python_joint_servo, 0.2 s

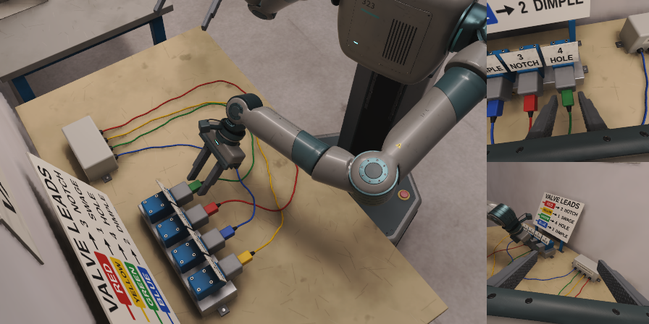R joints -24 31 82 144 -82 80 -16, 337 -490 1125, 93 23 -28, 26 -96 8, 128. L joints 75 -5 -91 90 -140 81 77, 623 -224 902, 54 -21 -81, -36 -93 0, 44. Torso joints 718. Camera 1082 282 2044, -43 -33 -84, -59 80 -1
right.servo_j([-0.414, 0.537, 1.432, 2.515, -1.438, 1.396, -0.283])
right.gripper.move(0.128)
left.servo_j([1.305, -0.087, -1.592, 1.569, -2.441, 1.410, 1.344])
left.gripper.move(0.044)
torso.move(0.718)

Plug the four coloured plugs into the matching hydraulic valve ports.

right.servo_j([-0.414, 0.535, 1.432, 2.515, -1.438, 1.397, -0.285])
left.servo_j([1.336, -0.069, -1.575, 1.644, -2.412, 1.461, 1.371])
left.gripper.move(0.046)
